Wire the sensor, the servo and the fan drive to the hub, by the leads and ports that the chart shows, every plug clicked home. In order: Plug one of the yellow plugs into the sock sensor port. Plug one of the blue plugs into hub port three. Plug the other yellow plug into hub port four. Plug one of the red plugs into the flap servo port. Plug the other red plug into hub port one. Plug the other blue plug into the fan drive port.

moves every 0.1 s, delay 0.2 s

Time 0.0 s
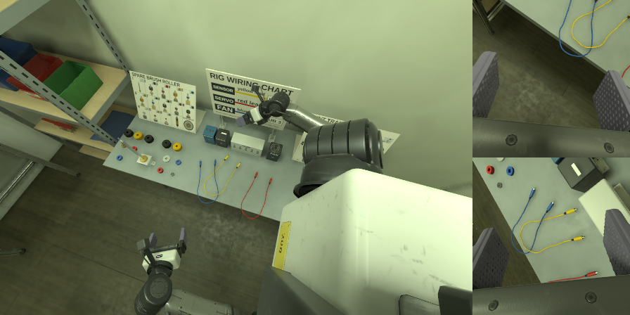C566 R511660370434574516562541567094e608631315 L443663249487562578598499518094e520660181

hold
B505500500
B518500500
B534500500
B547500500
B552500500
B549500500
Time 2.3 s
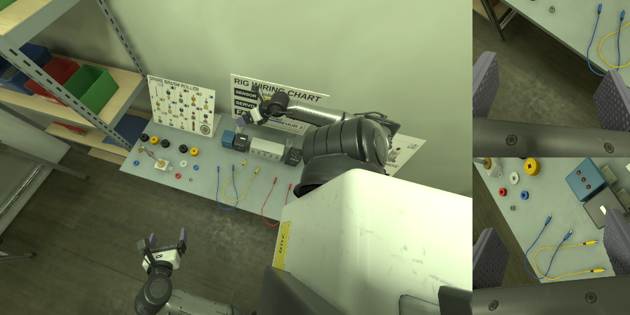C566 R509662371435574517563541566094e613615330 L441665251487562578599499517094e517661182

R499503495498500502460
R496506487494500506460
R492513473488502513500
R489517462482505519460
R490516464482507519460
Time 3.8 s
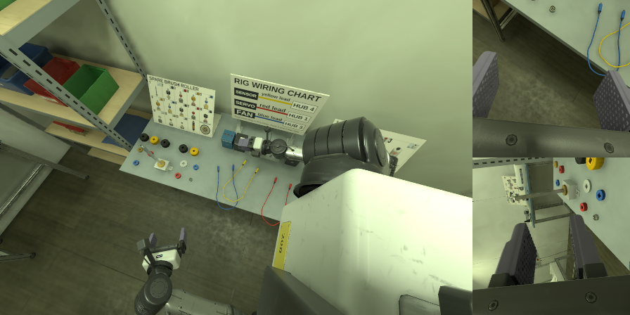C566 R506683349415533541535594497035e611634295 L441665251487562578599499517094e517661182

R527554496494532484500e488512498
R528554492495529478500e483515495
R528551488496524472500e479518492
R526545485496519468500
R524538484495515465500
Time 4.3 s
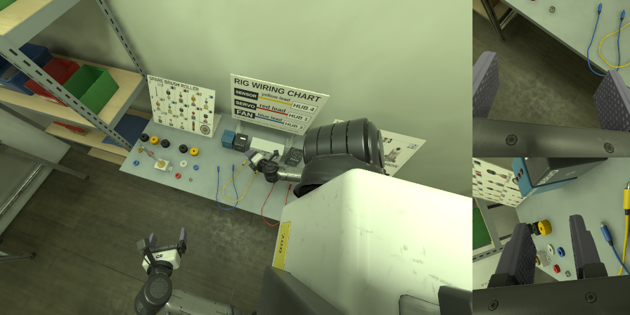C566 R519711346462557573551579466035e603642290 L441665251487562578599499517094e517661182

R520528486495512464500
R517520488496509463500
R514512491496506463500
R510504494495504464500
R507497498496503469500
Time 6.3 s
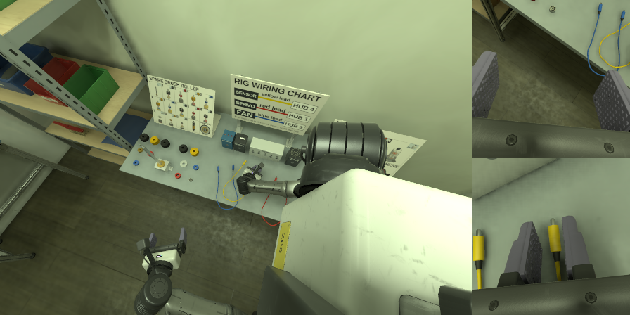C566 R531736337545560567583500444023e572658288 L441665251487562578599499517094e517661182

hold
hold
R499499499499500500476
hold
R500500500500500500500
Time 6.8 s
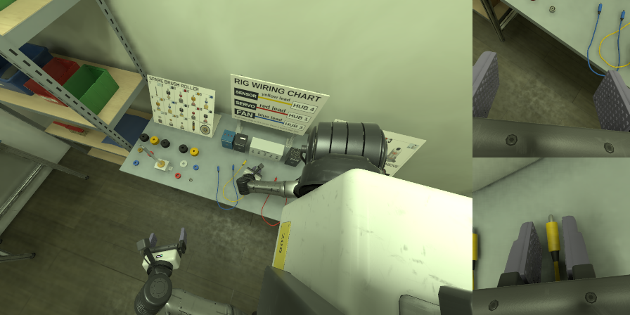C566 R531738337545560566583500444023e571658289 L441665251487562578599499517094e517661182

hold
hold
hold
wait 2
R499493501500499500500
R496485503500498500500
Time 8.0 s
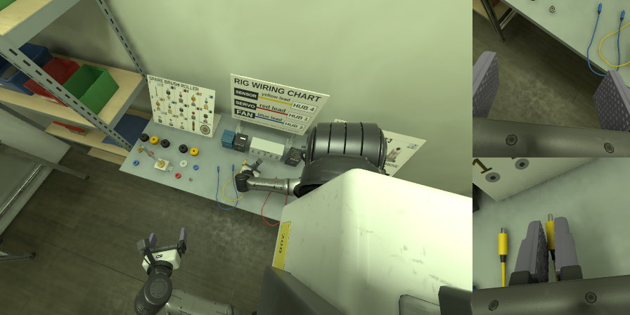C566 R524724340540560569586500450010e575657291 L441665251487562578599499517094e517661182

R453494521500492500500
R453499521500493500500
R452500521500493500500
R453501522500492500500
R458503523500493500500
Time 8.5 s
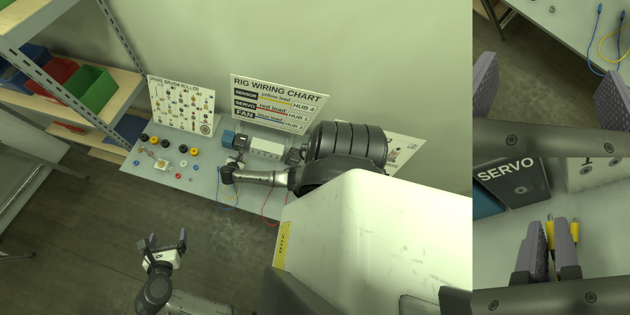C566 R500721351531560574592500462010e558660300 L441665251487562578599499517094e517661182

R465508523500494501500
R474511523499496501500
R485512520499497500500
R492510516500498500500
R496507508
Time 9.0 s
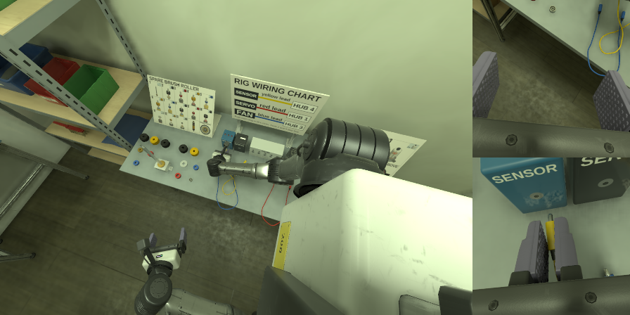C566 R484725363524560576595499470010e542659308 L441665251487562578599499517094e517661182

hold
R500500499
hold
R501500501
R501500505
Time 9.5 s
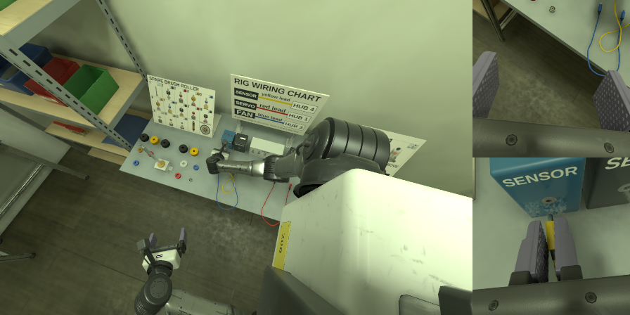C566 R483727365523560577596500471010e540659309 L441665251487562578599499517094e517661182

R502500509500501500500
R503499510
R503499509
R503499510
R504499511
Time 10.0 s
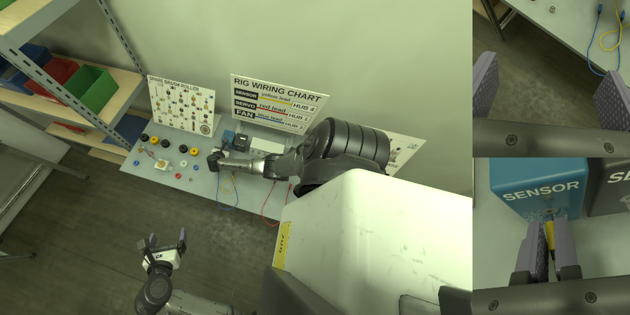C566 R484726369524560576595500470010e540658311 L441665251487562578599499517094e517661182

R504498514
R505497515
R504498511
R502499505
R500500500
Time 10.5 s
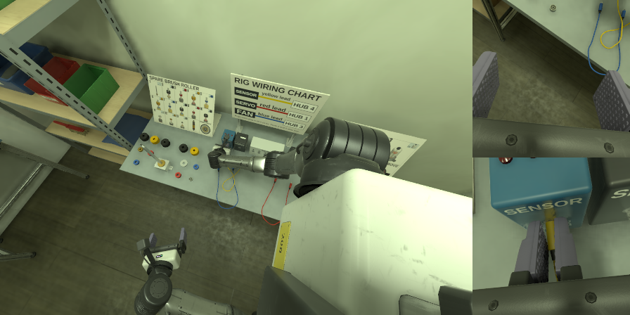C566 R485726372523561575596500471010e541657313 L440665251487562578599499517094e517661182

R500501497
hold
R500501497
hold
hold
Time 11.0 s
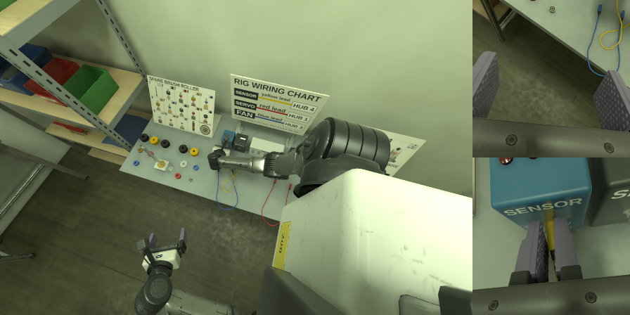C566 R484726371524559577596500471010e540658312 L441665251487562578599499517094e517661182

R500500497499500500516
hold
hold
hold
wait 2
R499497497
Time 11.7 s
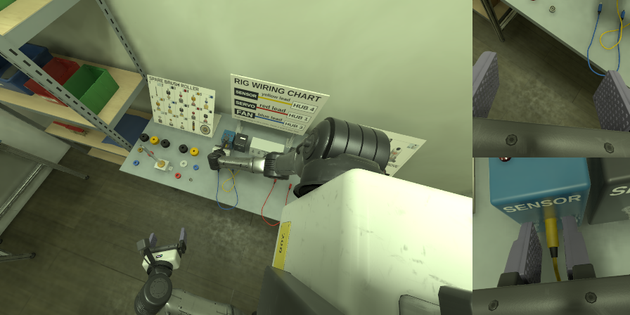C566 R484726370524560576596500471026e540658311 L441665251487562578599499517094e517661182

R497492492
R497485483500499500510
R499480474500498500500
R507483467500494500500
R516491462500488500500
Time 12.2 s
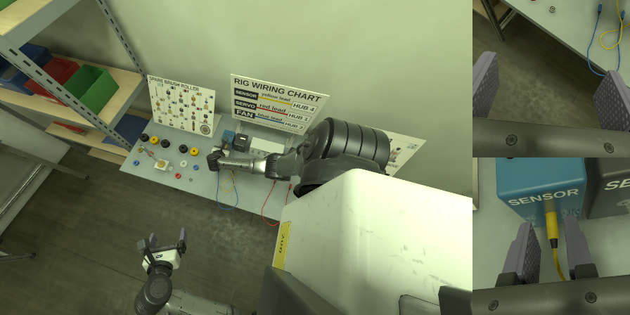C566 R483722365523560577596500471026e545659309 L440665251487562578599499517094e517661182

R523501460500485500500
R524509462501486500500
R518512470501489500500
R512511479500493500500
R507507488500496500500
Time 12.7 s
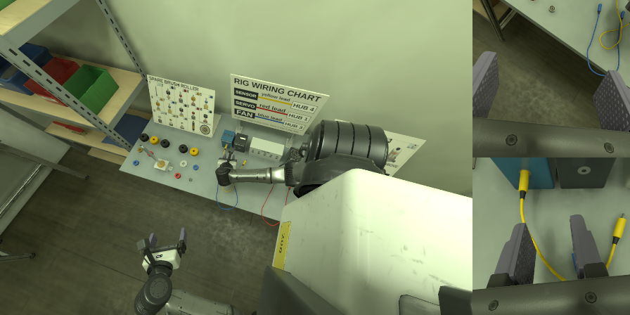C566 R492721346506560580600500492036e564658302 L441665251487562578599499517094e517661182

hold
R501501499
hold
hold
R500507500500500500484
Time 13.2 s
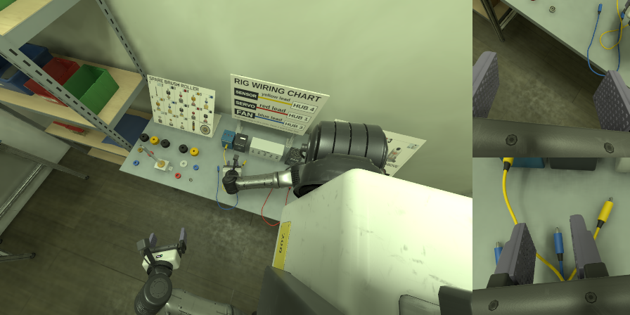C566 R495723341502560580600500497036e566658301 L441665251487562578599499517094e517661182

R500514500
R499520500500501500500
R499523500
R499521500
R500516499
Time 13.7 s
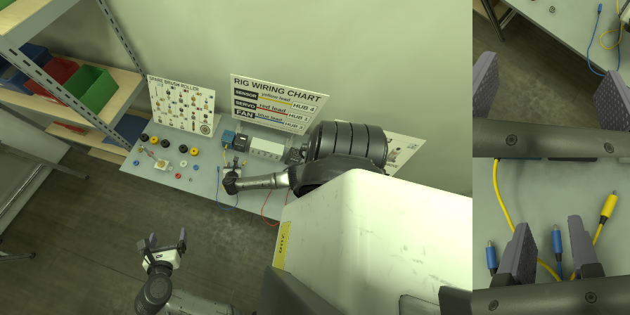C566 R495731342503560580600500496024e562659300 L441665251487562578599499517094e517661182

R500513500
R500511500
R500507500
hold
hold
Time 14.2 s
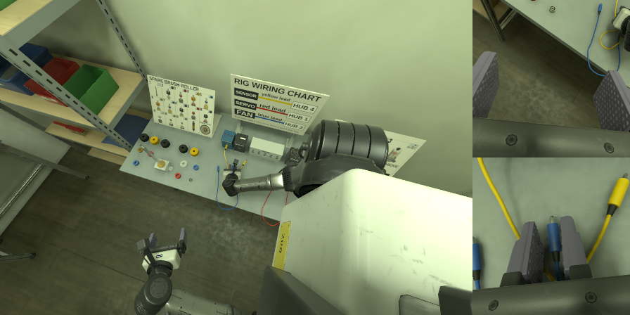C566 R495737342503560580600500496020e558660300 L441665251487562578599499517094e517661182

R500500499499500500479
hold
hold
hold
hold
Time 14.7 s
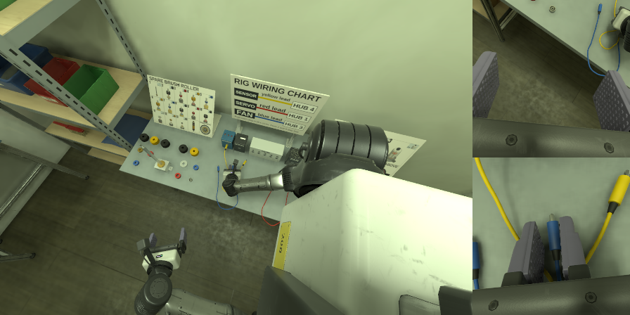C566 R495738341503560580600500496011e558660300 L441665251487562578599499517094e517661182

hold
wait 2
R502493501500501500500
R504484501500502500500
R510473502501503500500
R516466502501504500500
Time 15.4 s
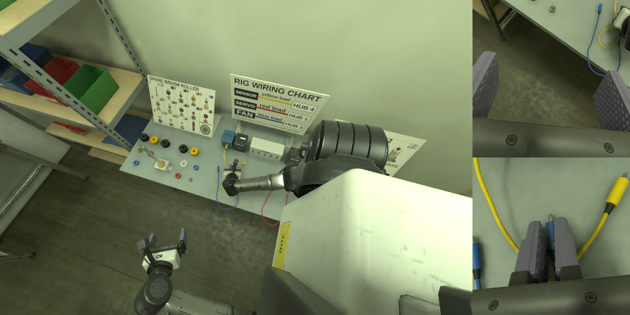C566 R495734342504561579600500495010e560659300 L441665251487562578599499517094e517661182

R528468502500506499500
R540476502500507499500e537490495
R549487502501508500500
R552495501501508500500
R551500503500508500500
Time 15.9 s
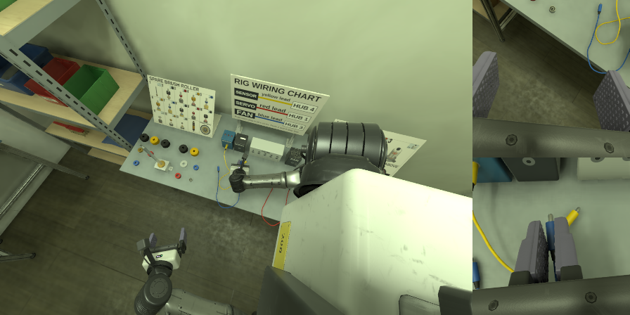C566 R512721342512561579599500484010e578655299 L441665251487562578599499517094e517661182

R549504504500508500500
R543508508500506499500
R534512511500505499500
R522512513
R514511511
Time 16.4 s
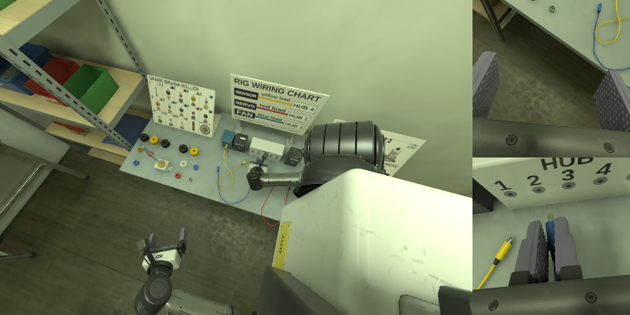C566 R535724346522560577596500473010e591649298 L441665251487562578599499517094e517661182

R507506506500501500500
hold
hold
hold
hold
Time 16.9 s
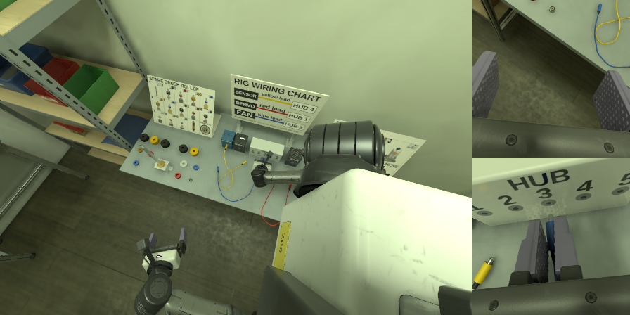C566 R539727349524560576596500471010e591649299 L441665251487562578599499517094e517661182

R501500504
R502500508
R503500510
R503500509
R503499509
R504498511
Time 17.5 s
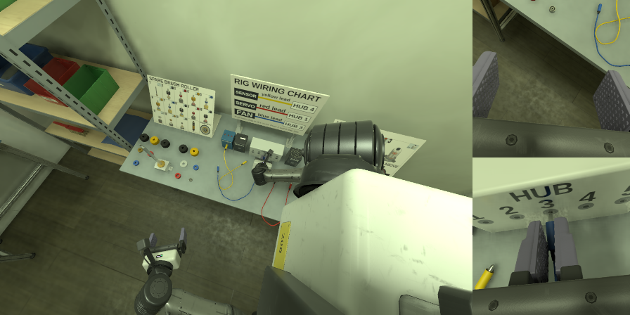C566 R540727352524560576596500471010e591648301 L441665251487562578599499517094e517661182

R504497514
R505497515
R504498512
R501499505
R500500501
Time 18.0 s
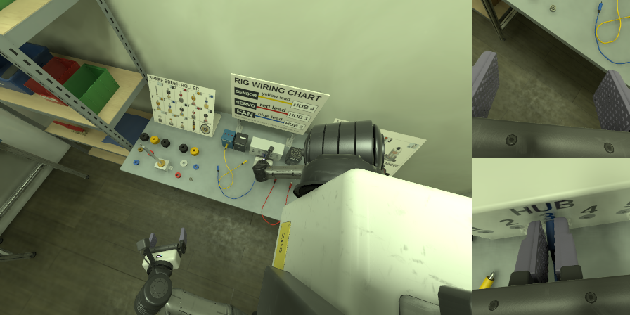C566 R541726354523562575596500471010e592647303 L440665251487562578599499517094e517661182

R499501498
R499501497
hold
hold
R499500497499500501515
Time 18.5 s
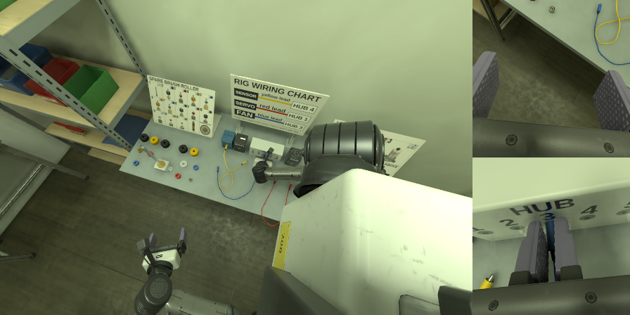C566 R541727354524560577596500471010e591648302 L441665251487562578599499517094e517661182

hold
hold
R500500498500500500500
hold
hold
R499497497
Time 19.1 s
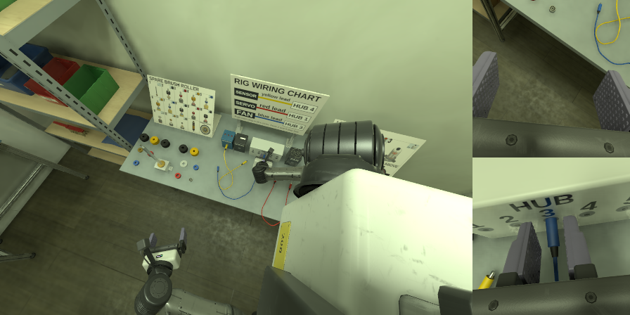C566 R541727353523560576596500471025e592648302 L441665251487562578599499517094e517661182

R497492492
R493485487500502500510
R488479483500506500500
R482481486500510500500
R478490494500514500500
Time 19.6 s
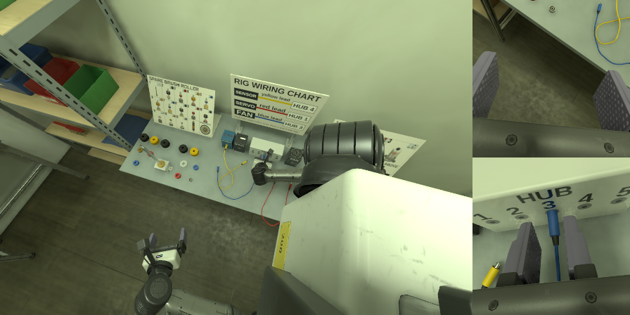C566 R538721348526560575594500467025e592648299 L441665251487562578599499517094e517661182

R476497502500517500500
R476500504500519499500
R475502503500519499500
R474504503500518500500
R474506504500517500500
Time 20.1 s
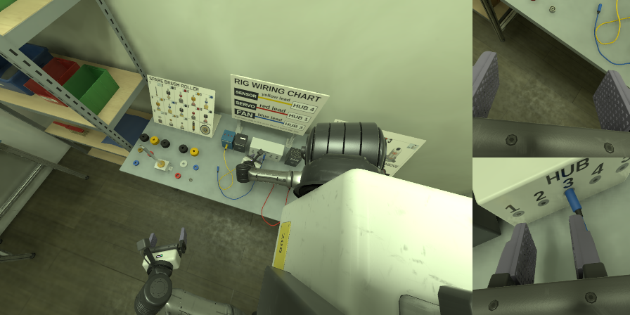C566 R526719348548560564580500440035e574657295 L441665251487562578599499517094e517661182

R474509504500517500500
R476509503500515500500
R481508502500511500500
R490505502500507500500
R496502501
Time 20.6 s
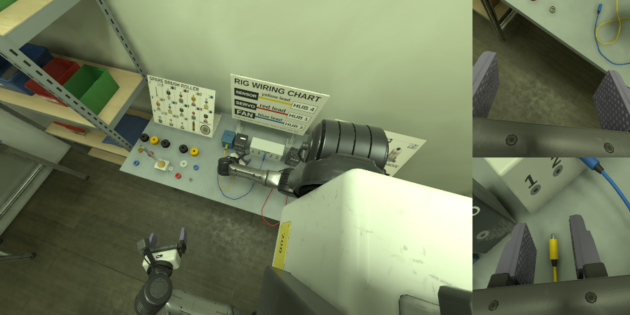C566 R513723349564560549561500421035e551661296 L440665251487562578599499517094e517661182

hold
hold
hold
R500507500500500500488
R501514500
R500520500
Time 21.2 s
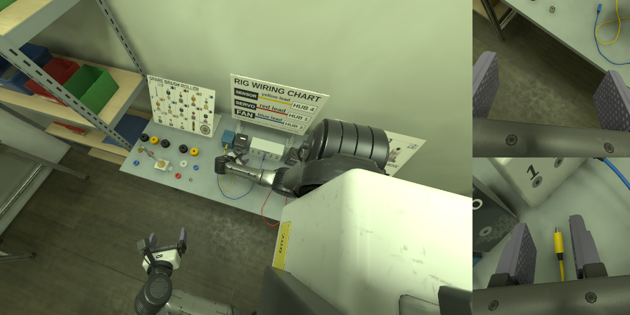C566 R512723350565560547559500419035e549661296 L441665251487562578599499517094e517661182

R500523500
R500521500
R500516500
R500513500
R500511500
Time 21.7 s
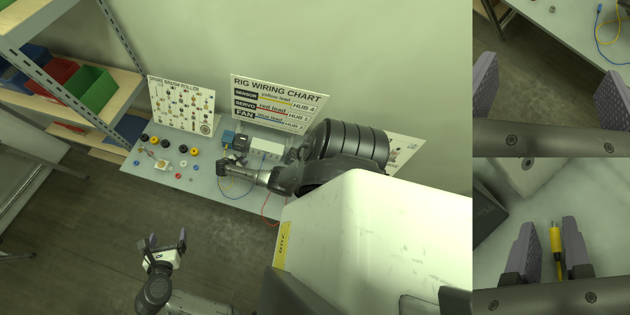C566 R512734350565560547559500419023e543661298 L441665251487562578599499517094e517661182

R499507500
hold
hold
R500500500500500500476
hold
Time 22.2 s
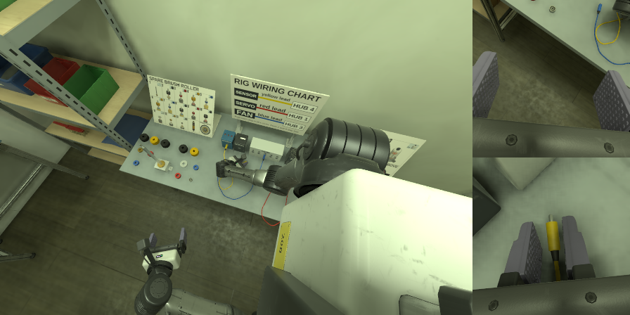C566 R512738350565560547559500419023e540661298 L441665251487562578599499517094e517661182

hold
hold
hold
hold
hold
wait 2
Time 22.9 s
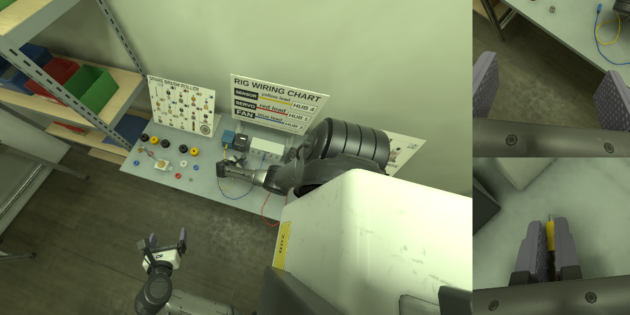C566 R512738350565560547559500419010e540661298 L441665251487562578599499517094e517661182

hold
R501492500500498500500
R503483500500496500500
R509472500500493500500
R514465499500489500500
R522468496500485500500
R529477493501483499500
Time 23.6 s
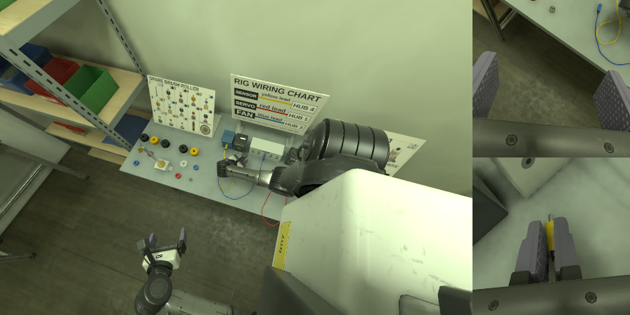C566 R514729350561561551565500424010e554661296 L440665251487562578599499517094e517661182

R535488490501482499500
R537496489500481500500
R539500489500481500500
R538502490500482500500
R536507496500484500500
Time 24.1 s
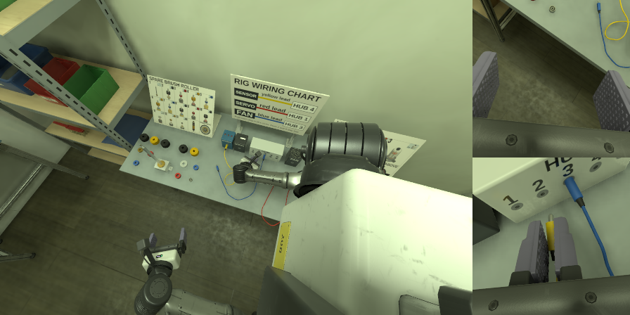C566 R530721345541560568585500448010e583653294 L441665251487562578599499517094e517661182

R533512502500486500500
R525513507500490500500
R516512508500495500500
R506507505
hold
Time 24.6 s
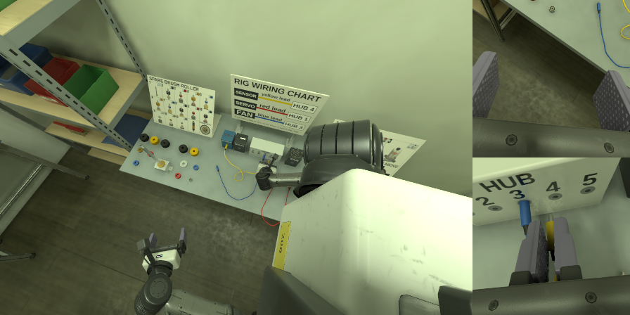C566 R547725345524560576596500470010e597645298 L441665251487562578599499517094e517661182

R500500500
hold
hold
hold
hold
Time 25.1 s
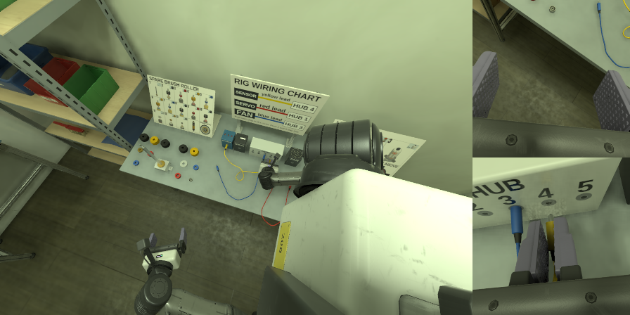C566 R548727346523560576596500471010e597645298 L441665251487562578599499517094e517661182

hold
hold
hold
hold
hold
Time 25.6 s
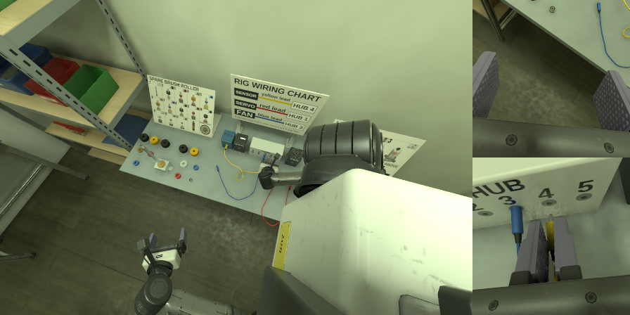C566 R548727346523560576596500471010e597645298 L441665251487562578599499517094e517661182

hold
R501500504
R503500508
R503500510500499500500
R503500509
R503499509
R503498511
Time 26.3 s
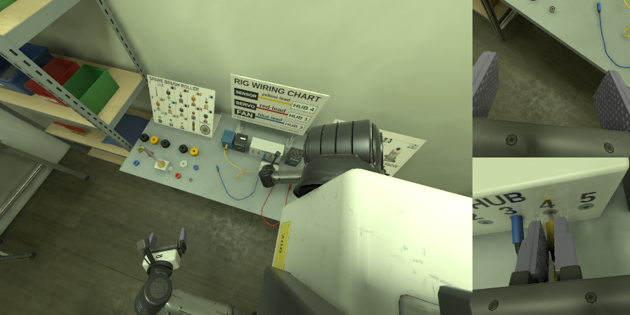C566 R549727349523560576596500471010e598645300 L441665251487562578599499517094e517661182

R504497514
R504497515
R503498512
R501499505
R500500501
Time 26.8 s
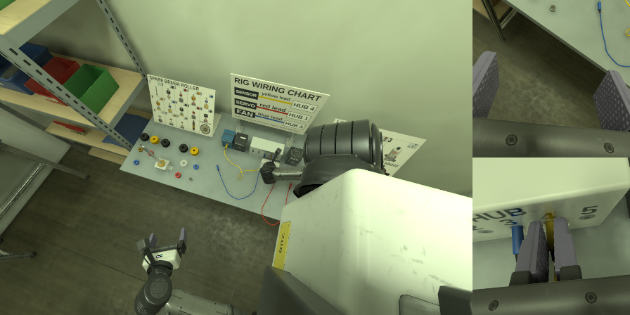C566 R549727352522562575596500471010e598644302 L441665251487562578599499517094e517661182

R499501498
R499501497
hold
hold
R499500497499500500516
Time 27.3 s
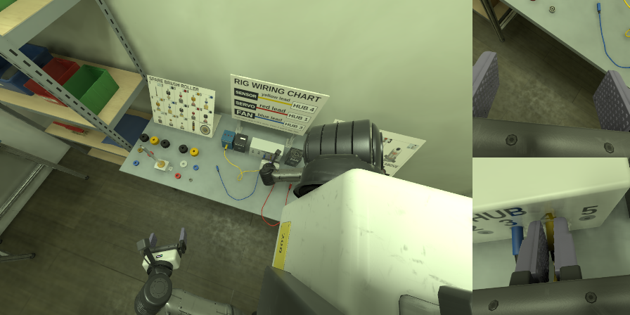C566 R549727351523560577596500471010e597644301 L441665251487562578599499517094e517661182

hold
hold
hold
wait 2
R499498498
R498493493
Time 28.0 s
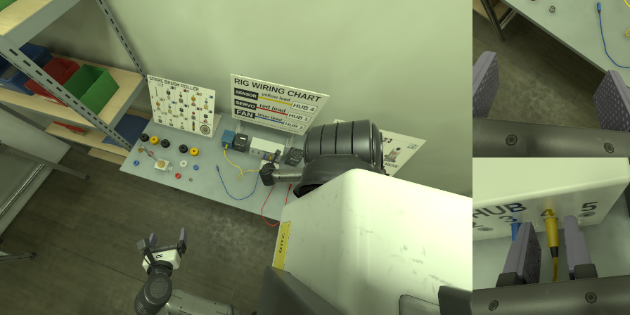C566 R549727351523560576596500471026e598644301 L441665251487562578599499517094e517661182

R497486485500501500510
R498481477
R503482469500503500500
R511489462500505500500
R516499459501506500500
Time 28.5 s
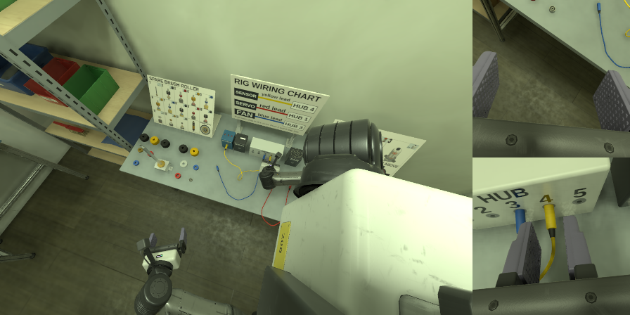C566 R549720341525560576595500469032e602642296 L441665251487562578599499517094e517661182

R518508461501506500500
R515511469500505500500
R511510479500504500500
R506507488
hold
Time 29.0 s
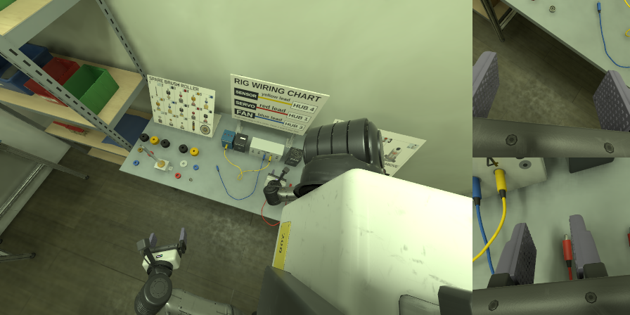C566 R556722324531560573592500461036e604642284 L441665251487562578599499517094e517661182

R500501499
hold
hold
R500506500500501500488
R500514500
R499521500
